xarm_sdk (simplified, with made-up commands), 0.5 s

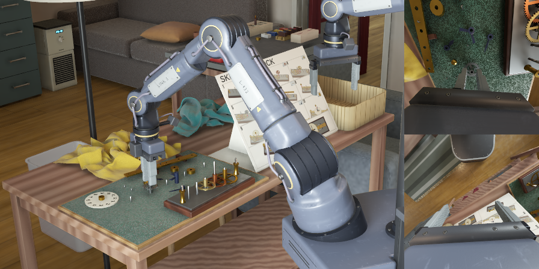R 444 -42 1048, 0 0 -100, 0 100 0, 110. L 465 484 852, 0 1 -100, -96 -28 0, 22. Base. Camera -1151 777 1632, 89 -25 -37, -28 -96 -4
right.set_servo_cartesian([443.5, -42.2, 1047.9, -179.9, -0.1, 180.0])
right.set_gripper_position(850)
left.set_servo_cartesian([464.9, 483.6, 852.1, -179.9, 0.4, -73.5])
left.set_gripper_position(171)
base.move(0.0, 0.0, 0.0)

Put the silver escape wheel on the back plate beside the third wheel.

right.set_servo_cartesian([443.3, -42.3, 1047.9, -179.9, -0.1, 180.0])
left.set_servo_cartesian([464.7, 483.2, 844.1, -179.7, -0.1, -73.5])
left.set_gripper_position(1)
base.move(-0.2, -0.1, 0.0)
